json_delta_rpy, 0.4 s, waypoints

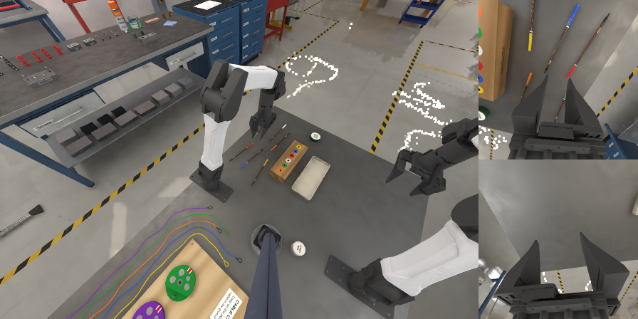R 398 -295 115, -3 4 -100, 4 100 4, 75. L 329 241 86, -16 -7 -99, -9 99 -6, 36. Camera -103 40 632, 45 31 -84, 57 -82 0

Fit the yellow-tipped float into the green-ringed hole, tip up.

{"left": {"position": {"x": -114.5, "y": -87.1, "z": -39.1}, "rotation": {"roll": -1.7, "pitch": 13.7, "yaw": 3.7}}}
